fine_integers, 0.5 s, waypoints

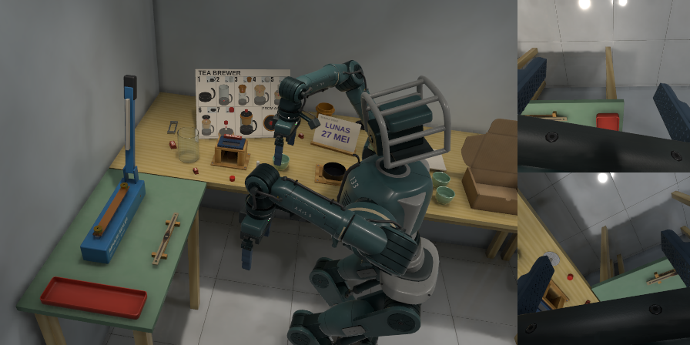R 348 56 1103, 0 0 -100, 0 100 0, 110. L 284 435 1075, 0 0 -100, 0 100 0, 110. Base. Camera 46 1158 1897, 26 -75 -61, -92 -37 7
34796,5614,110279,40,31414,4,11000,28429,43499,107512,-12,-31412,0,11000,0,0,0

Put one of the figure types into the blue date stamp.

38411,-5296,108184,4154,31401,93,8063,28378,43502,107527,-11,-31416,0,11000,-1,-5,1
